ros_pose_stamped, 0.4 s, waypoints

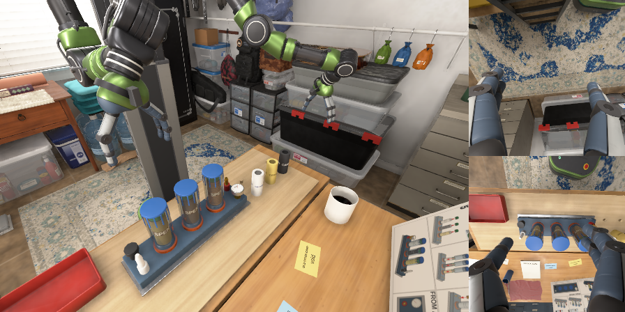R 540 -158 1130, 0 0 -100, -33 94 0, 110, tips 0 -64 145, 12 63 147, -12 63 147. L 438 595 970, 0 0 -100, -100 0 0, 126, tips 0 75 145, 12 -74 147, -12 -74 147. Base. Camera 980 -200 1383, -68 44 -59, 55 84 -1
right_pose: {position: {x: 0.5404, y: -0.1580, z: 1.1304}, orientation: {x: -0.170, y: 0.985, z: 0.000, w: 0.002}}
right_gripper: {position: 0.1099}
right_thumb: {thumb_x: 0.0000, thumb_y: -0.0639, thumb_z: 0.1455}
right_index: {index_x: 0.0115, index_y: 0.0630, index_z: 0.1468}
right_middle: {middle_x: -0.0115, middle_y: 0.0630, middle_z: 0.1468}
left_pose: {position: {x: 0.4385, y: 0.5952, z: 0.9705}, orientation: {x: 0.708, y: -0.707, z: 0.001, w: 0.001}}
left_gripper: {position: 0.1261}
left_thumb: {thumb_x: 0.0000, thumb_y: 0.0752, thumb_z: 0.1454}
left_index: {index_x: 0.0115, index_y: -0.0741, index_z: 0.1465}
left_middle: {middle_x: -0.0115, middle_y: -0.0741, middle_z: 0.1465}
base: {forward: 0.0000, left: 0.0000, turn_left: 0.000}

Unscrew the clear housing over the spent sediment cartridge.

right_pose: {position: {x: 0.5430, y: -0.1587, z: 1.1292}, orientation: {x: -0.169, y: 0.986, z: 0.000, w: 0.001}}
right_gripper: {position: 0.1101}
right_thumb: {thumb_x: 0.0000, thumb_y: -0.0640, thumb_z: 0.1454}
right_index: {index_x: 0.0115, index_y: 0.0634, index_z: 0.1467}
right_middle: {middle_x: -0.0115, middle_y: 0.0634, middle_z: 0.1467}
left_pose: {position: {x: 0.4413, y: 0.5943, z: 0.9695}, orientation: {x: 0.707, y: -0.707, z: 0.001, w: 0.002}}
base: {forward: -0.0347, left: 0.0500, turn_left: 0.000}
